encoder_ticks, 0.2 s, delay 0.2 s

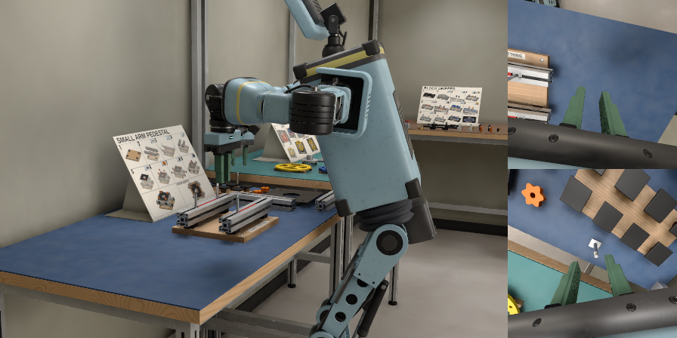R joints 113 64 -111 88 -88 72 -96, 493 -449 105, 0 0 -100, 87 50 0, 36. L joints 114 94 -92 134 92 -93 26, 302 414 212, 0 0 -100, 23 97 0, 22. Torso joints 466. Base. Camera -167 1977 525, 24 -96 -17, -97 -24 1
3330,2777,783,3054,1049,2872,954,36,3348,3123,1003,3571,3097,991,2344,22,466,0,0,2048

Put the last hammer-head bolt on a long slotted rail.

3270,2745,780,3011,1040,2815,947,36,3348,3123,1003,3571,3097,991,2344,22,466,0,0,2048
